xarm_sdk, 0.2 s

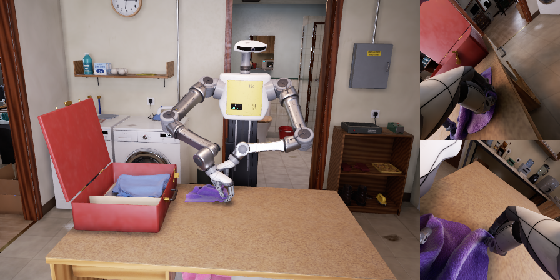R 649 -86 20, 0 0 -100, 18 98 0, 0, tips 18 47 131, 19 65 135, 5 61 134, -11 59 131. L 502 -116 24, 14 -1 -99, -13 99 -3, 0, tips 19 -49 131, 28 -60 135, 6 -63 135, -12 -57 132. Base. Camera 2147 -32 729, -96 -8 -27, -9 100 1
right.set_servo_cartesian([649.4, -85.9, 20.4, 179.9, -0.2, 169.4])
right.set_gripper_position(0)
right.move_thumb(18.3, 47.5, 131.0)
right.move_index(19.1, 65.2, 134.5)
right.move_middle(5.3, 60.5, 133.7)
right.move_ring(-11.0, 59.4, 131.5)
left.set_servo_cartesian([502.4, -116.3, 23.8, -178.1, 8.0, -172.1])
left.set_gripper_position(0)
left.move_thumb(18.6, -49.4, 131.2)
left.move_index(27.8, -60.4, 135.1)
left.move_middle(6.2, -62.9, 135.4)
left.move_ring(-11.5, -57.0, 131.7)
base.move(0.0, 0.0, 0.0)

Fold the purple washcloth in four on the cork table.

right.set_servo_cartesian([649.7, -85.7, 31.2, 179.9, -0.1, 169.4])
right.move_thumb(22.3, 78.2, 113.7)
right.move_index(21.3, 41.4, 124.5)
right.move_middle(5.6, 51.7, 129.3)
right.move_ring(-11.0, 59.7, 131.5)
left.set_servo_cartesian([499.5, -115.1, 34.1, -178.2, 8.0, -172.1])
left.move_thumb(22.6, -81.4, 112.2)
left.move_index(21.0, -38.4, 124.7)
left.move_middle(5.4, -50.2, 129.2)
left.move_ring(-11.5, -56.1, 131.7)
